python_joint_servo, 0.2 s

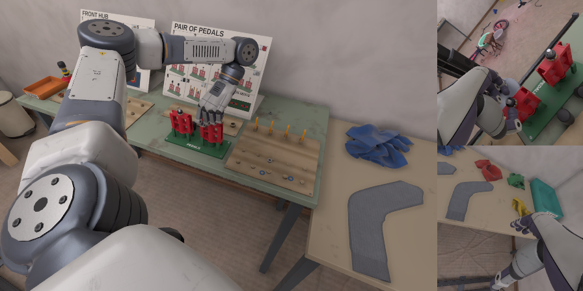R joints 63 101 -42 120 -89 72 -156, 425 -441 254, 0 0 -100, 100 0 0, 96, tips 15 -12 123, 21 106 124, 4 106 125, -13 107 122, -28 104 102. L joints 105 63 -116 83 112 -113 -157, 436 454 104, 0 0 -100, 100 7 0, 15, tips 17 -26 107, 17 -67 107, 7 -45 69, -10 -40 61, -22 -40 56. Torso joints 677. Base. Head 47 46. Camera 104 59 534, 47 51 -72, 74 -68 0
right.servo_j([1.097, 1.756, -0.729, 2.098, -1.560, 1.254, -2.720])
right.gripper.move(0.096)
right.move_thumb(0.015, -0.012, 0.123)
right.move_index(0.021, 0.106, 0.124)
right.move_middle(0.004, 0.106, 0.125)
right.move_ring(-0.013, 0.107, 0.122)
right.move_little(-0.028, 0.104, 0.102)
left.servo_j([1.840, 1.102, -2.026, 1.449, 1.956, -1.978, -2.741])
left.gripper.move(0.015)
left.move_thumb(0.017, -0.026, 0.107)
left.move_index(0.017, -0.067, 0.107)
left.move_middle(0.007, -0.045, 0.069)
left.move_ring(-0.010, -0.040, 0.061)
left.move_little(-0.022, -0.040, 0.056)
torso.move(0.677)
base.move(0.000, 0.000, 0.000)
head.move(0.828, 0.800)

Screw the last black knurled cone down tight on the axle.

right.servo_j([1.095, 1.758, -0.733, 2.102, -1.562, 1.249, -2.718])
left.servo_j([1.840, 1.120, -2.034, 1.396, 2.059, -1.932, -2.574])
left.gripper.move(0.014)
left.move_thumb(0.017, -0.026, 0.106)
left.move_middle(0.007, -0.044, 0.073)
left.move_ring(-0.010, -0.040, 0.064)
left.move_little(-0.022, -0.040, 0.058)
torso.move(0.678)
